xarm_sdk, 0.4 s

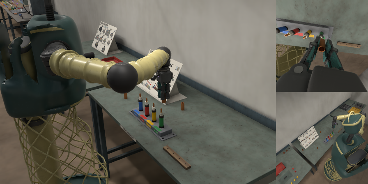R 605 -256 238, 0 0 -100, 18 -98 0, 21. Base. Camera 252 -1682 957, 13 89 -43, 98 -17 -5
arm.set_servo_cartesian([605.1, -255.9, 237.7, -179.9, -0.3, 10.6])
arm.set_gripper_position(158)
base.move(0.0, 0.0, 0.0)

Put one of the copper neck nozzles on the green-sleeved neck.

arm.set_servo_cartesian([589.0, -256.3, 206.2, -180.1, 0.2, 12.0])
arm.set_gripper_position(87)
base.move(-0.1, 0.0, 0.0)
